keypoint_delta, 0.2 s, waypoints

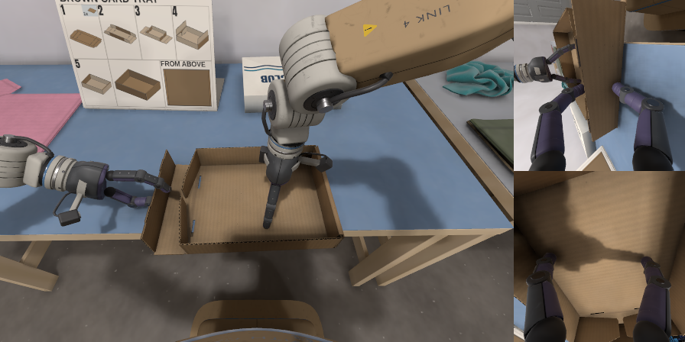R 38 420 266, -7 100 1, -22 0 -97, 126, tips 0 -75 146, 0 74 147. L -197 389 241, 87 49 4, -49 87 -1, 40, tips 0 28 146, 0 -28 147. Base. Head 0 52. Camera 1236, 0 79 62, 100 0 0

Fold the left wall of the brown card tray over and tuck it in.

R499507500499502488501499505t500506502i500494503 L497500491498505498504491498t500506500i500497500 B500500500 E503499
